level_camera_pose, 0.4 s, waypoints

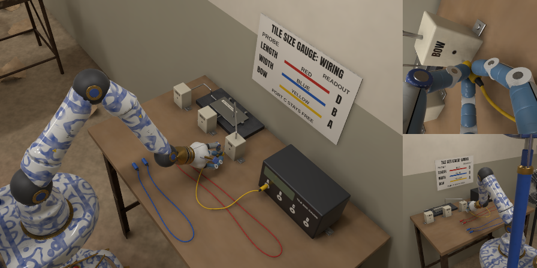R 76 1116 931, 69 54 47, -46 84 -29, 7, tips 0 -8 144, 12 4 146, -12 5 146. Base. Camera 1166, 1 73 68, 100 -1 0
R519779483569554547454584471007t500500500i500500500m500500500 B500500500

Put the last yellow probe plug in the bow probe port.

R519779483570554547454584471000t500502499i490498495m511497495
